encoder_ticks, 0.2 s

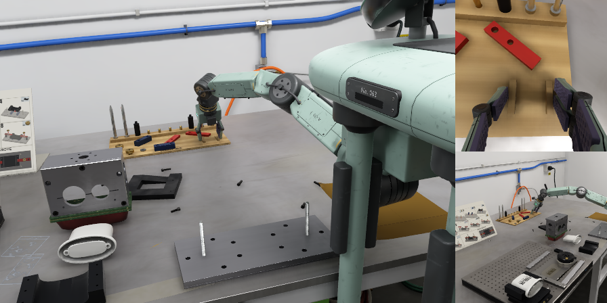R joints -8 115 -142 39 -56 60 37, 1000 222 34, 51 -7 -86, 1 -100 9, 64. Torso joints 614. Base. Camera -477 496 516, 91 -21 -35, -25 -97 -6
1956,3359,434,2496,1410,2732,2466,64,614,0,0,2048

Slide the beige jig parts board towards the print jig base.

1987,3393,434,2570,1408,2710,2489,45,614,0,0,2049
